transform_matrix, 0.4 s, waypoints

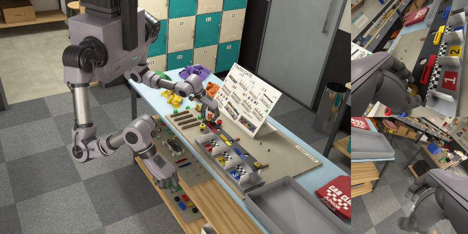R 480 -331 324, 0 0 -100, 100 0 0, 43, tips 15 18 124, 23 76 125, 5 76 125, -11 40 65, -27 38 59. L 349 349 161, 0 -1 -100, -96 -28 0, 27, tips 20 -26 124, 22 -69 125, 5 -67 125, -12 -41 57, -27 -38 52. Base. Camera 907 -1070 1203, -39 73 -57, 87 50 4
right matrix: 0.002 1.000 -0.003 0.480 1.000 -0.002 -0.002 -0.331 -0.002 -0.003 -1.000 0.324; gripper: 0.043; thumb: 0.015 0.018 0.124; index: 0.023 0.076 0.125; middle: 0.005 0.076 0.125; ring: -0.011 0.040 0.065; little: -0.027 0.038 0.059
left matrix: 0.283 -0.959 0.003 0.349 -0.959 -0.283 -0.008 0.349 0.009 -0.001 -1.000 0.161; gripper: 0.027; thumb: 0.020 -0.026 0.124; index: 0.022 -0.069 0.125; middle: 0.005 -0.067 0.125; ring: -0.012 -0.041 0.057; little: -0.027 -0.038 0.052
base: 0.000 0.000 0.000

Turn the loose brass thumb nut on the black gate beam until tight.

right matrix: 0.001 1.000 -0.003 0.481 1.000 -0.001 -0.002 -0.331 -0.002 -0.003 -1.000 0.324; gripper: 0.042; ring: -0.012 0.040 0.065
left matrix: 0.685 -0.729 0.002 0.350 -0.729 -0.685 -0.001 0.348 0.002 -0.001 -1.000 0.161; gripper: 0.034; thumb: 0.016 -0.022 0.125; index: 0.023 -0.070 0.125; middle: 0.005 -0.071 0.125; ring: -0.011 -0.040 0.065; little: -0.027 -0.037 0.058
